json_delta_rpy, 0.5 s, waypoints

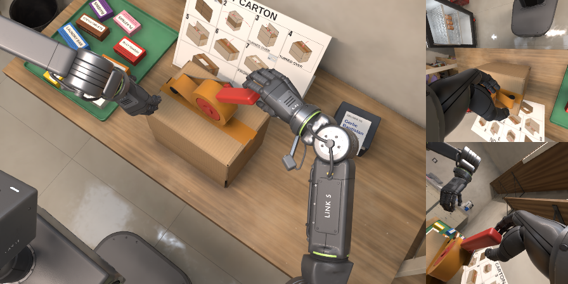R 564 -112 416, 17 66 -74, 9 73 67, 38, tips 13 14 104, 18 65 105, 4 64 105, -11 65 102, -23 67 92. L 446 108 357, 66 34 -67, 25 74 62, 43, tips 12 -11 104, 18 -66 105, 3 -67 105, -10 -67 102, -23 -69 91. Base. Camera 192 -288 1182, 29 22 -93, 60 -80 0

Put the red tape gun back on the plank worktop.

{"right": {"position": {"x": -11.7, "y": 45.5, "z": -50.7}, "rotation": {"roll": 2.5, "pitch": -28.7, "yaw": -14.9}, "thumb": {"thumb_x": 0.6, "thumb_y": 0.7, "thumb_z": 0.0}, "index": {"index_x": 0.8, "index_y": -0.4, "index_z": 0.5}, "middle": {"middle_x": 0.0, "middle_y": -0.1, "middle_z": 0.0}, "ring": {"ring_x": 0.0, "ring_y": -0.1, "ring_z": 0.0}, "little": {"little_x": 0.1, "little_y": 0.5, "little_z": 0.0}}, "left": {"position": {"x": -0.5, "y": 0.1, "z": 0.1}, "thumb": {"thumb_x": 0.0, "thumb_y": 0.4, "thumb_z": -0.2}, "index": {"index_x": 0.0, "index_y": -0.7, "index_z": 0.5}, "middle": {"middle_x": 0.1, "middle_y": 0.7, "middle_z": 0.7}, "ring": {"ring_x": 0.1, "ring_y": 0.1, "ring_z": -0.1}, "little": {"little_x": -0.1, "little_y": 0.1, "little_z": 0.0}}, "base": {"forward": 0.1, "left": 0.0, "turn_left": 0.0}}
